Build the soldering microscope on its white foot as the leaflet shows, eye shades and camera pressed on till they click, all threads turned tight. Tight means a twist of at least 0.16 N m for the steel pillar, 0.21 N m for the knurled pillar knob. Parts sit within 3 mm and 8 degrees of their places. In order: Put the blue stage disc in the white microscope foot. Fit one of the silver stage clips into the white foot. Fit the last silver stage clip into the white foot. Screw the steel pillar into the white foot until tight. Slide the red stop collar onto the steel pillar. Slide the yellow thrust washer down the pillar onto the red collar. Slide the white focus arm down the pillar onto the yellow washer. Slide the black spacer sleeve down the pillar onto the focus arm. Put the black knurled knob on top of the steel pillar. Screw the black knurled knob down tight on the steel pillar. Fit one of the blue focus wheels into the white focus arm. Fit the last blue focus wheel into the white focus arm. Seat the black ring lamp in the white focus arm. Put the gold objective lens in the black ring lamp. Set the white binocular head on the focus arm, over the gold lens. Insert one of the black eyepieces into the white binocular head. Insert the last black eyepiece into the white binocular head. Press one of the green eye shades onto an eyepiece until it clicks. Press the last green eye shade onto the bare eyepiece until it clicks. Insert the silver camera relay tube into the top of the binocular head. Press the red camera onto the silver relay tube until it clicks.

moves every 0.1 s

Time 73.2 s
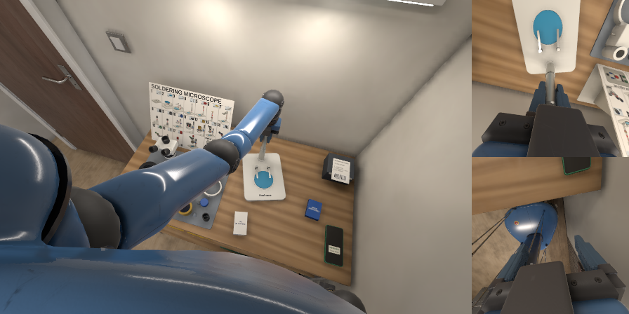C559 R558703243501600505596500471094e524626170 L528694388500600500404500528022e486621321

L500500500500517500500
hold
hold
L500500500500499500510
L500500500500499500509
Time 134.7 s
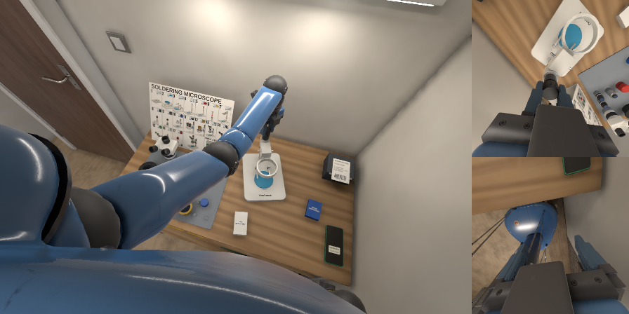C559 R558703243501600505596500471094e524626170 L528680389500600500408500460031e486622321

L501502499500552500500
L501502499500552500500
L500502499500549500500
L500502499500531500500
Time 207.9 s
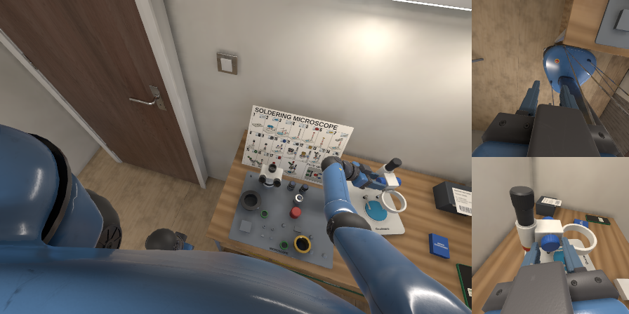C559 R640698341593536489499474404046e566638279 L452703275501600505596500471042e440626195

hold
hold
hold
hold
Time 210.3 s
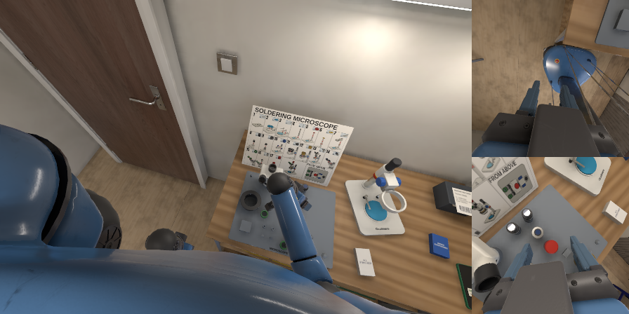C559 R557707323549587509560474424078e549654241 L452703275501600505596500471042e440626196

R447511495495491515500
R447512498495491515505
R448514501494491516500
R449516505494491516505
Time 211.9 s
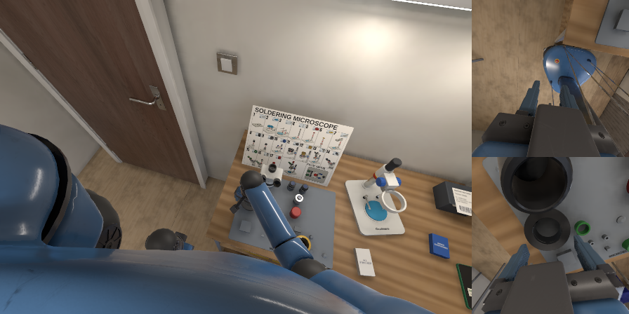C559 R510724325501600500586500449092e542651253 L452703275501600505596500471042e440626195

hold
hold
hold
hold
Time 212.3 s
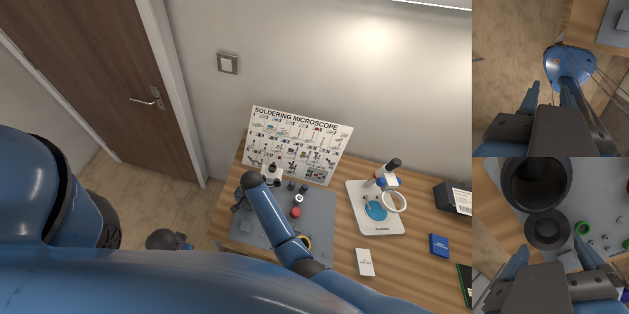C559 R510724325501600500586500449092e542651253 L452703275501600505596500471042e440626196

hold
hold
hold
hold
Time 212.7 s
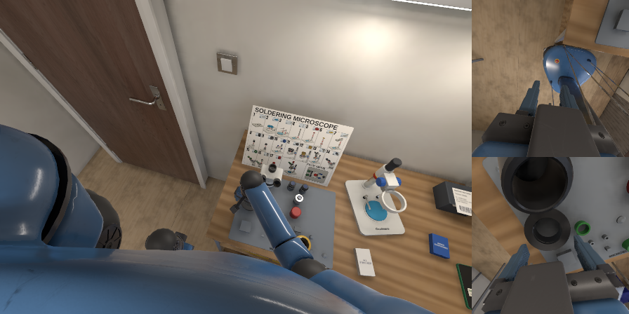C559 R510724325501600500586500449092e542651253 L452703275501600505596500471042e440626195

hold
hold
hold
hold
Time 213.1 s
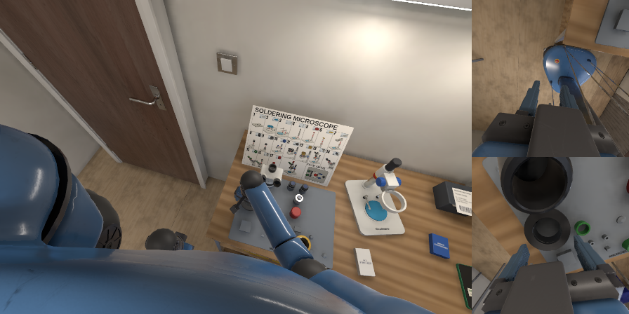C559 R510724325501600500586500449092e542651253 L452703275501600505596500471042e440626195

R500507502500500501500
R500514504
R503511507
R505503510
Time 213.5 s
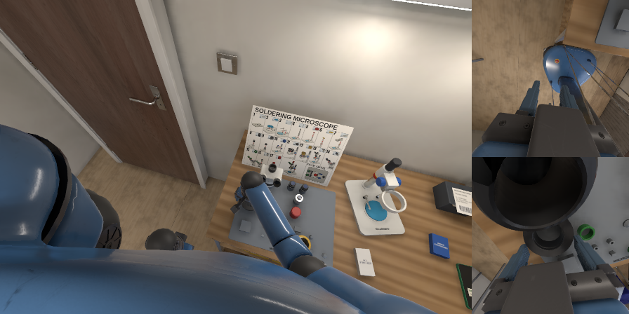C559 R510728327500600500586500450092e541650256 L452703275501600505596500471042e440626196

R506500511
R506500509
R504500506
hold
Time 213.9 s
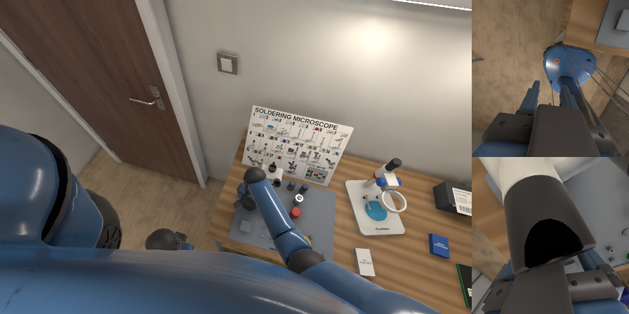C559 R513728331500600500586500450092e541649259 L452703275501600505596500471042e440626195

hold
R500499499500500500490
hold
R500500500
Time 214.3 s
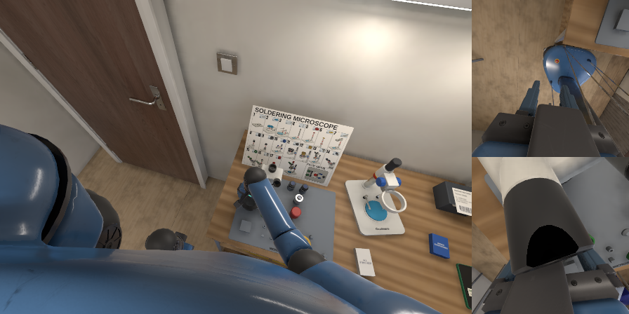C559 R513728331500600500586500450092e541649259 L452703275501600505596500471042e440626196

hold
hold
hold
hold
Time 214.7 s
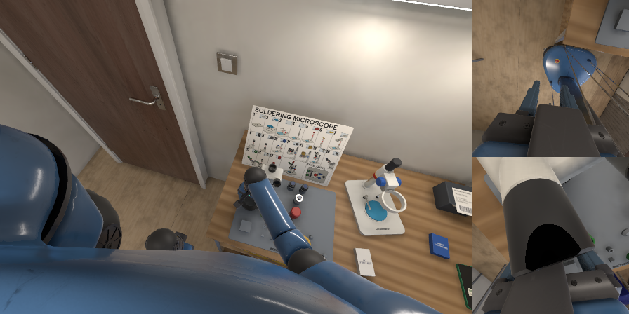C559 R513728331500600500586500450089e541649259 L452703275501600505596500471042e440626195

R500500500500500500492
hold
hold
hold
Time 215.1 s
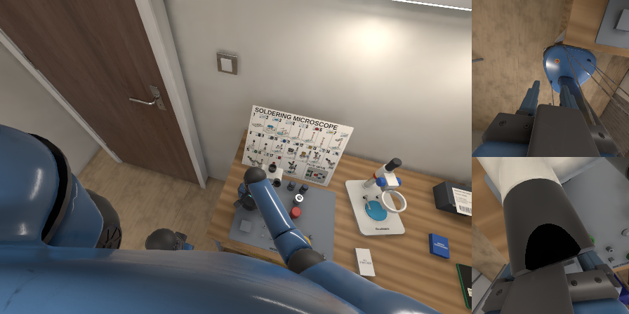C559 R513728331500600500586500450088e541649259 L452703275501600505596500471042e440626196

hold
hold
hold
hold
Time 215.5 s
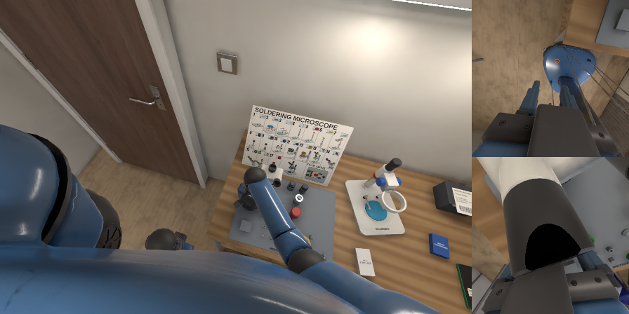C559 R513728331500600500586500450088e541649259 L452703275501600505596500471042e440626196

hold
hold
hold
hold
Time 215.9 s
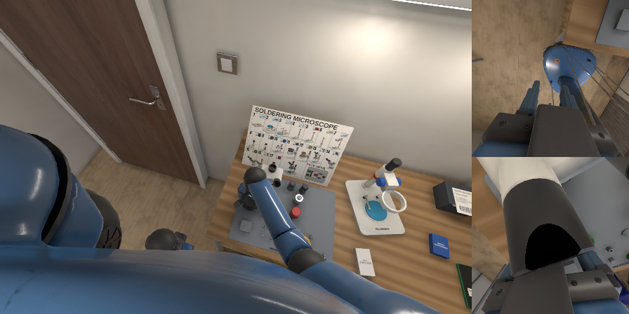C559 R513728331500600500586500450088e541649259 L452703275501600505596500471042e440626196

hold
hold
hold
hold
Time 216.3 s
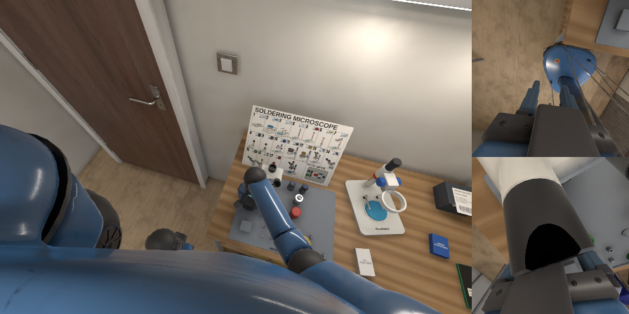C559 R513728331500600500586500450088e541649259 L452703275501600505596500471042e440626196

hold
hold
hold
hold
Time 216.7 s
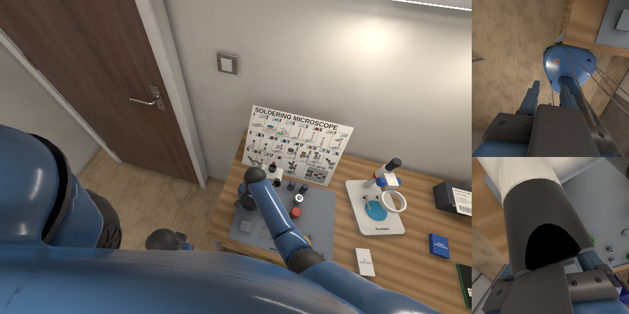C559 R513728331500600500586500450088e541649259 L452703275501600505596500471042e440626196

hold
R502486500
R506473499
R521473497501499500500
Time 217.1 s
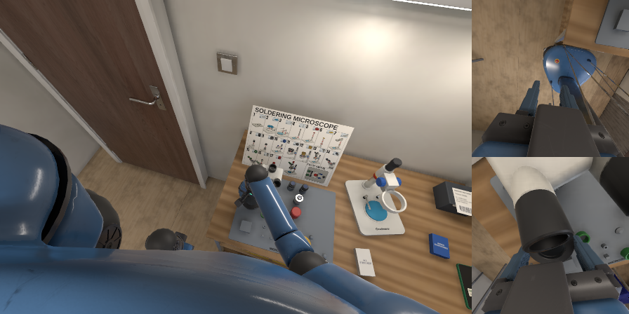C559 R514722331500600500586501449088e542650257 L452703275501600505596500471042e440626195

R537478494502498500500
R545483492502497500500
R547486492502497499500
R548487492502497499500
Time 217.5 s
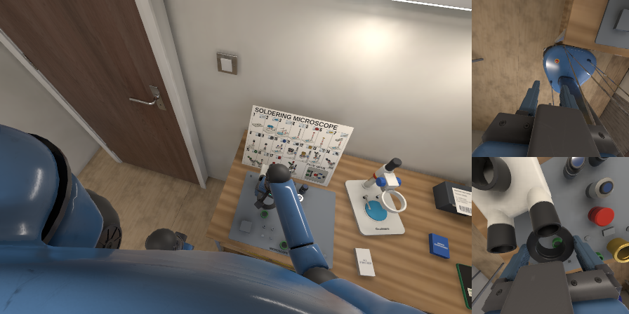C559 R532714328499600504588502453088e549653248 L452703275501600505596500471042e440626196

R548487492502497499500
R547488492503497499500
R547487492503497499500
R548487492502498499500
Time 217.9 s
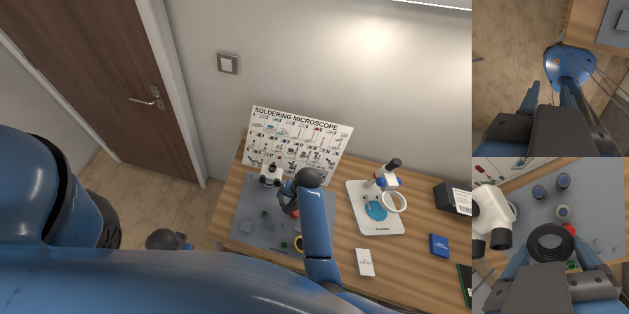C559 R554708324499600508590504457088e553654240 L452703275501600505596500471042e440626195

R549487492502498499500
R549487493502497499500
R548487493502497499500
R548487494503497499500
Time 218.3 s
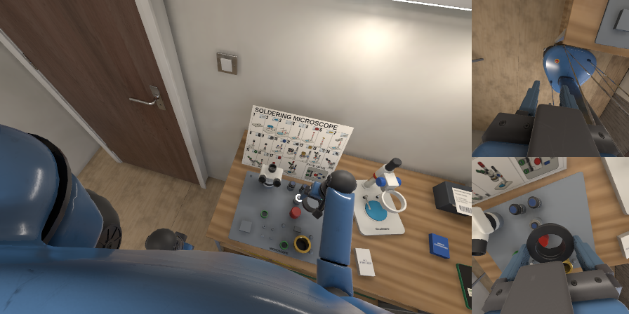C559 R575702321499599511592505461088e555654238 L452703275501600505596500471042e440626195

R549487494503497499500
R549488495502498499500
R549488497502498499500
R550488498502497499500
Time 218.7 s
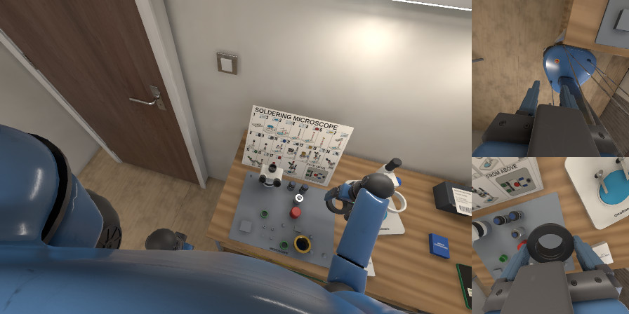C559 R597697319499599515594506465088e559654242 L452703275501600505596500471042e440626196

R549488499502497499500
R549489501502497499500
R550489502502497499500
R549489502503497499500
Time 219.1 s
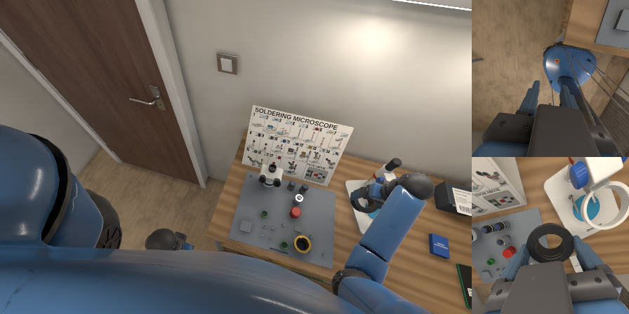C559 R619692319499598518595507470088e569651249 L452703275501600505596500471042e440626195

R549489501503498499500
R549489501502498499500
R547490502502497499500
R540498502502498499500
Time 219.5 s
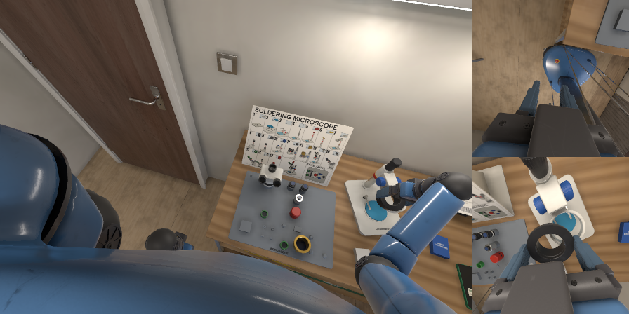C559 R641688320498598522596507475088e582645256 L452703275501600505596500471042e440626195

R530505501502499499500
R515504500
hold
R499499500500500500500
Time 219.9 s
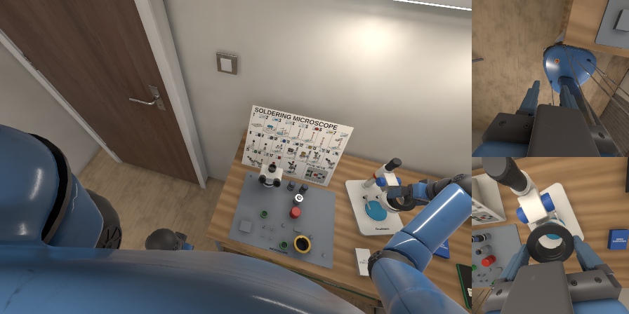C559 R649689321499597524597507476088e587643257 L451703275501600505596500471042e440626195

hold
hold
hold
hold
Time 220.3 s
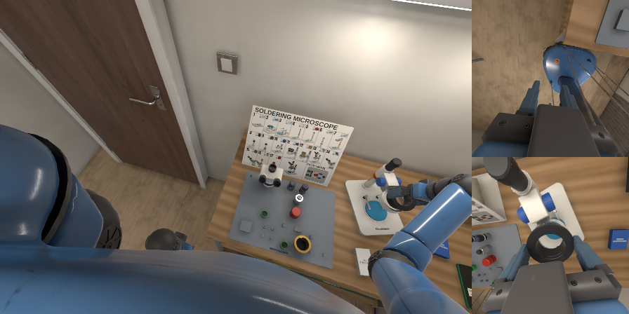C559 R649689321498597524597507476088e588643258 L452703275501600505596500471042e440626195

hold
hold
hold
hold
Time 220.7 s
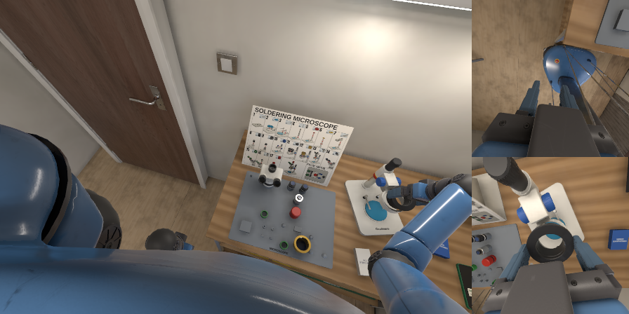C559 R649689321498597524597507476088e588643258 L452703275501600505596500471042e440626195

R499497499
R499496499
hold
R500498500
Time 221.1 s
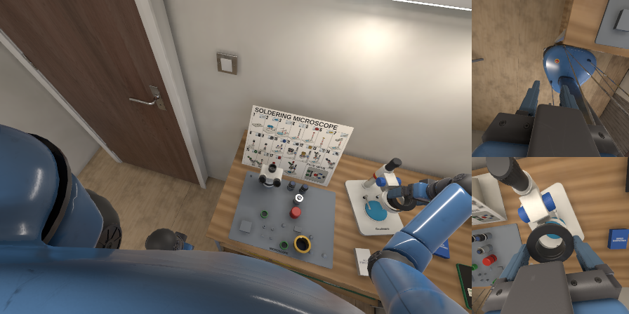C559 R649689320498597524597507476088e587643257 L452703275501600505596500471042e440626195

hold
hold
hold
hold
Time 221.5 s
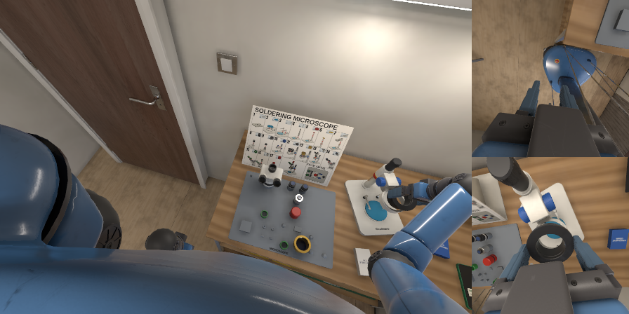C559 R649688321498597524597507476088e588643257 L452703275501600505596500471042e440626195

hold
hold
hold
hold
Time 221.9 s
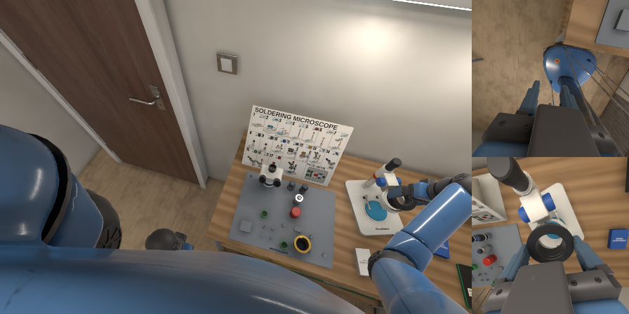C559 R649688321498597524597507476088e587643257 L452703275501600505596500471042e440626195

hold
R499501500500500499500
R499503500
R500505500501500499500
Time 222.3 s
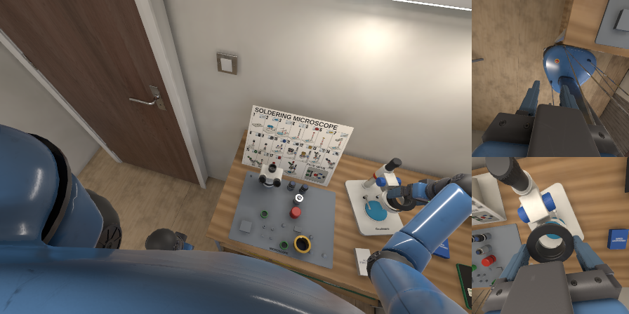C559 R648689321499597524597507476088e587643257 L452703275501600505596500471042e440626195

R500505500
R500504500
R500504500
R500504500498500500500
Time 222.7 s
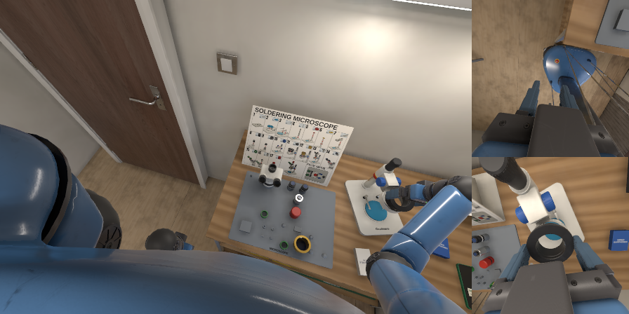C559 R649692321500597524597506476088e586643257 L452703275501600505596500471042e440626195

R500502500496500500500
R500501501493500500500
R500500502489500500500
R500500502489500500500
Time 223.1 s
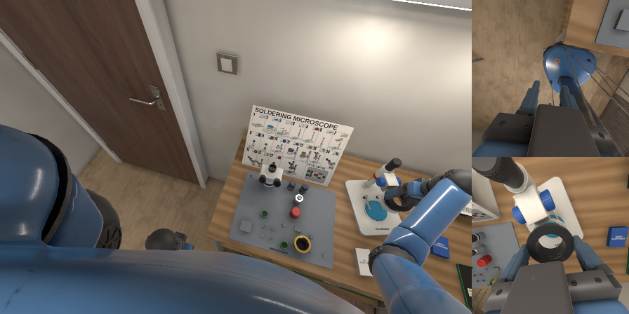C559 R649693321500599514597504475088e589641261 L452703275501600505596500471042e440626195

R500501502491500500500
R500502501493500500500
R500503501495500500500
R499504501497500500500
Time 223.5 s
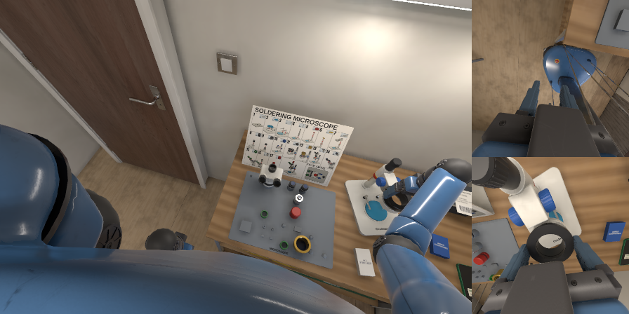C559 R649694322500600502597501475088e591638266 L452703275501600505596500471042e440626195

R500504501498500500500
R500504501
R500504501
R499504500
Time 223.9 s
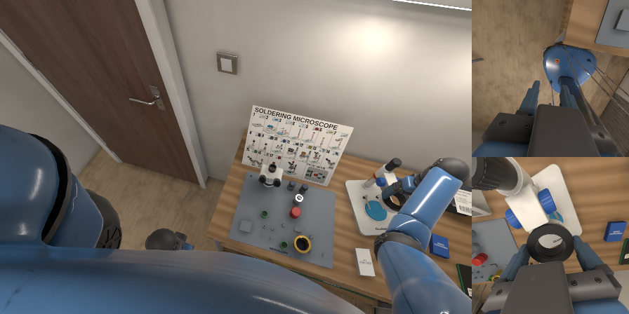C559 R649696322500600500597500475088e591637267 L452703275501600505596500471042e440626195

R500504500
R500504500
R500504500
R500504500
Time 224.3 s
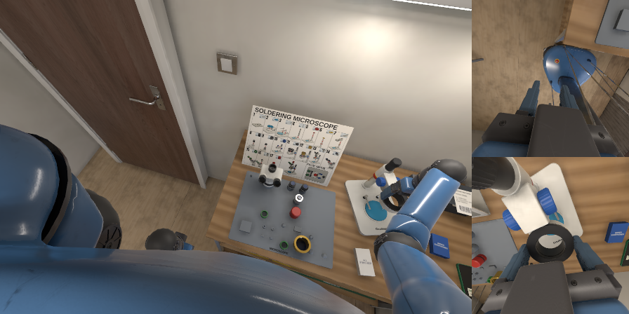C559 R649698322500600500597500475088e591637267 L452703275501600505596500471042e440626195

R500504500
R501502500500499500500
R502500500500497500500
R502499500
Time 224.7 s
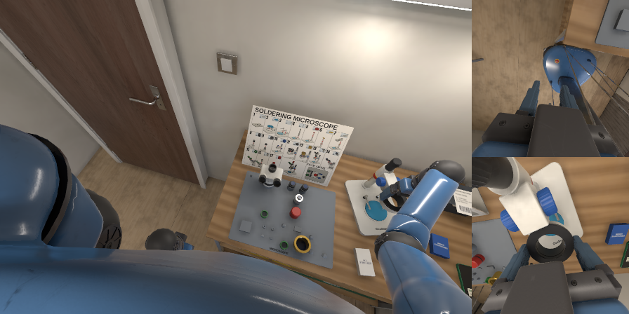C559 R649700322499600500597501477088e592637267 L452703275501600505596500471042e440626196

R502499500500499499500
hold
hold
hold
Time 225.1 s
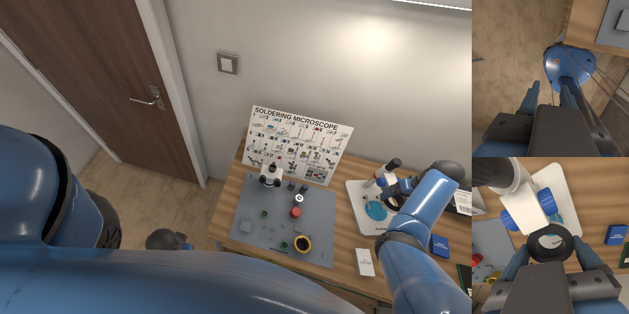C559 R649699322500600500598500478088e592637267 L452703275501600505596500471042e440626195

hold
R501499500500500500510
hold
hold
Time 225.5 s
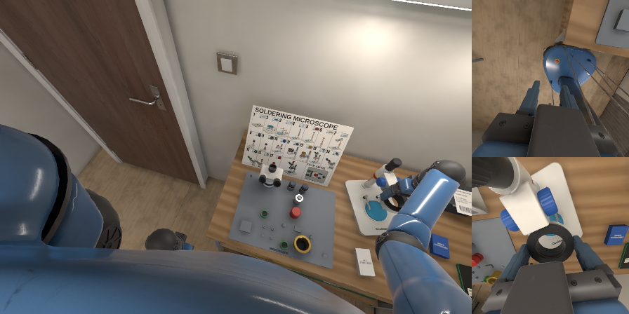C559 R649699322499600500598501478088e592636267 L452703275501600505596500471042e440626195

hold
hold
hold
hold
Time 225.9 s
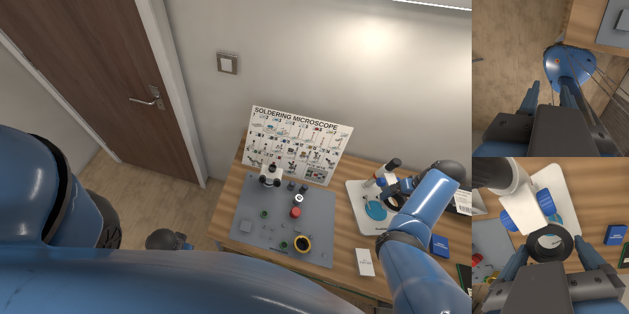C559 R650699322500600500598500478094e592636267 L452703275501600505596500471042e440626195

hold
hold
hold
hold
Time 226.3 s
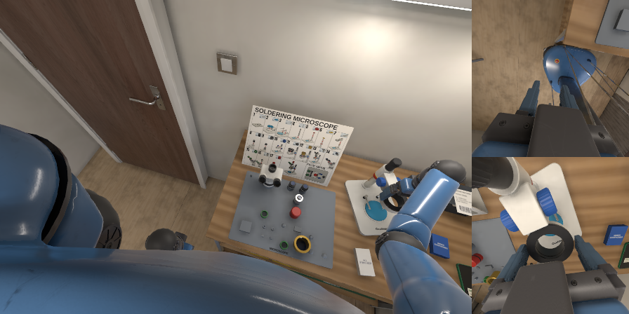C559 R650699322500600500598500478094e592636267 L452703275501600505596500471042e440626195

hold
R500500500
hold
hold
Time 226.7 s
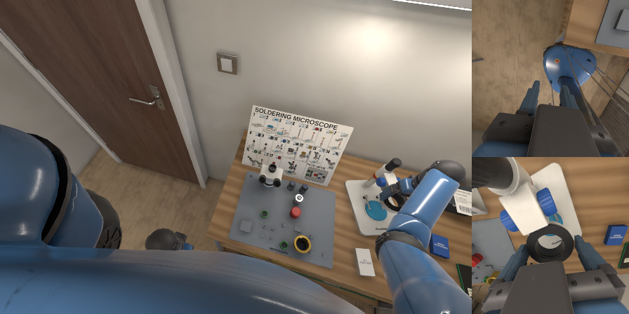C559 R650699322500600500598500478094e592636267 L452703275501600505596500471042e440626195

hold
hold
hold
hold
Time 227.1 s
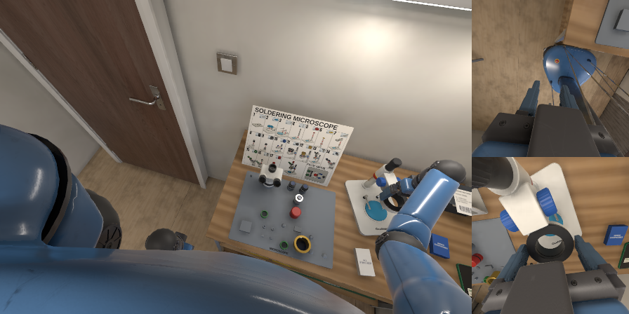C559 R650699322500600500598500478094e592636267 L452703275501600505596500471042e440626195

hold
hold
hold
R497497486
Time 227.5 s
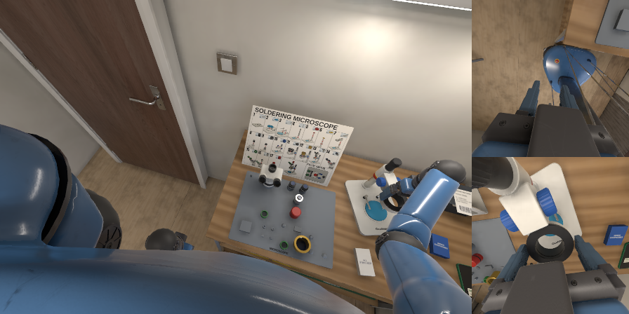C559 R649699322500600500598500478094e592636267 L452703275501600505596500471042e440626195

R493494472
R490494465
R485495465
R472502472
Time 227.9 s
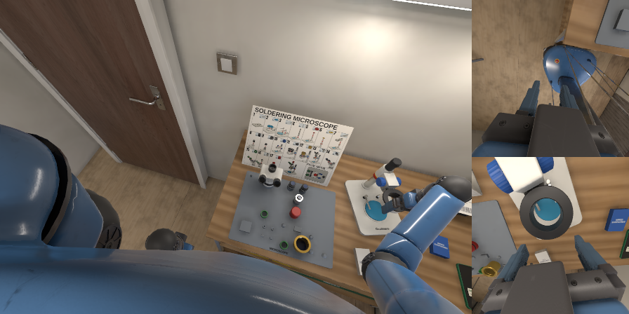C559 R644697307500600500598500478094e584644257 L452703276501600505596500471042e440626196

R459509481500501500496
R452512486
R451513488499501500494
R451514489
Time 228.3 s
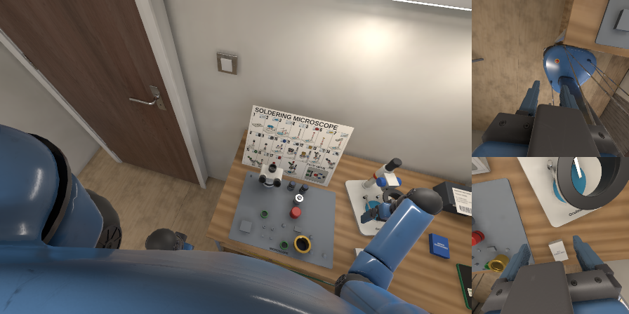C559 R623702300501600500597499477088e569652245 L452703275501600505596500471042e440626195

R450515489
R451514489501501501500
R451514489501501501497
R450514489
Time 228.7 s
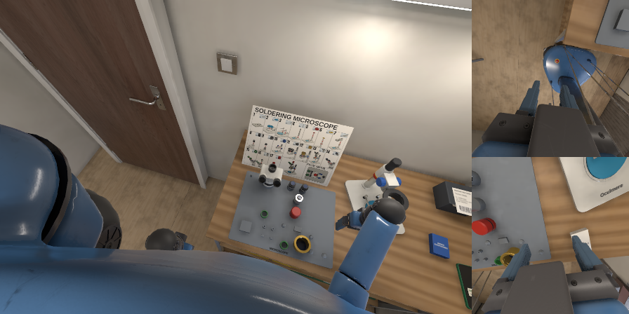C559 R600709296500600500597500476085e554654233 L452703275501600505596500471042e440626196

R450514489500501500500
R451514489
R451513489500501501496
R451513489
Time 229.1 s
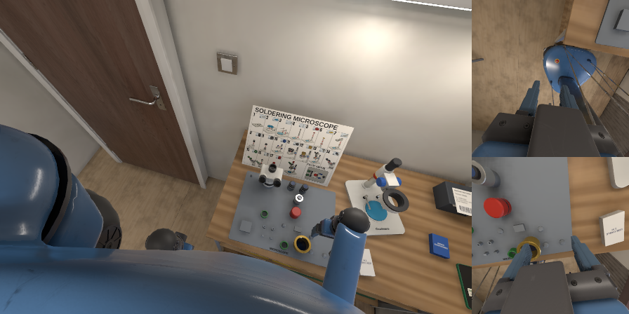C559 R578715290501600500597499474081e547654218 L452703275501600505596500471042e440626195

R453515489
R460518491
R470518494500501501500
R484512497
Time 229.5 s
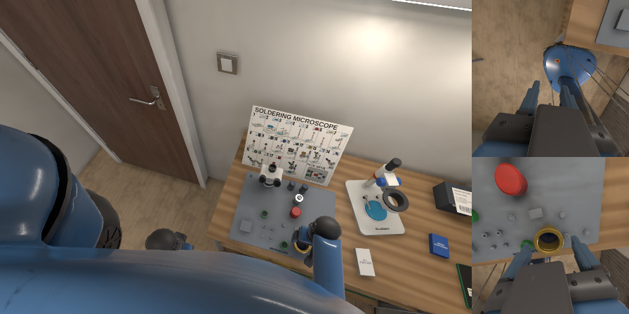C559 R562722286501600500596499473081e549652209 L452703276501600505596500471042e440626196

hold
hold
hold
R500504500
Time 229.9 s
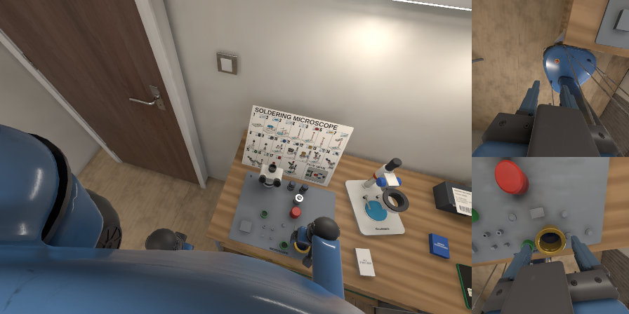C559 R562723286500600500596500473081e549652208 L452703275501600505596500471042e440626195

R499509500
R499510500
R500508500
R501505500
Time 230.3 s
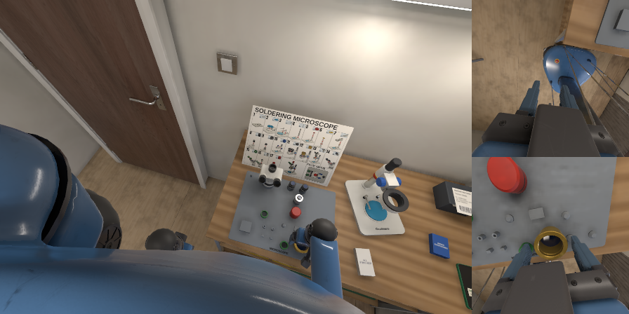C559 R562727286500600500596500473081e549652209 L452703275501600505596500471042e440626195

hold
hold
R499499500500500500474
hold
R500500500
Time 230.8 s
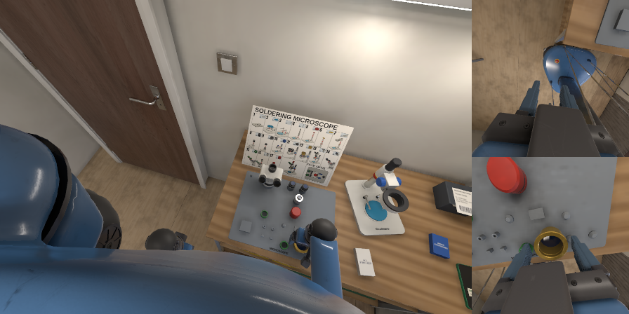C559 R562727286500600500596500473074e549652209 L452703275501600505596500471042e440626196

hold
hold
hold
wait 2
R502485501
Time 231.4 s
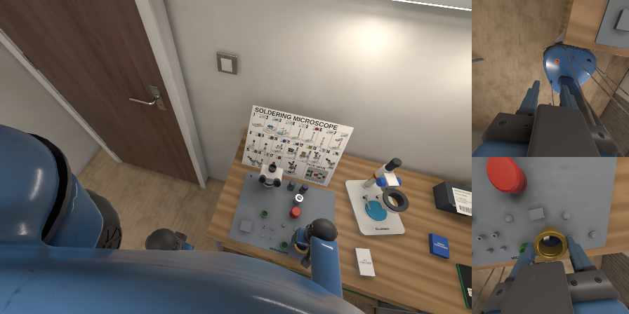C559 R562726286500600500596500473065e549652209 L452703275501600505596500471042e440626196

R507471503501499500500
R520469508502499500500
R534473513503500500500
R542477517504500500500
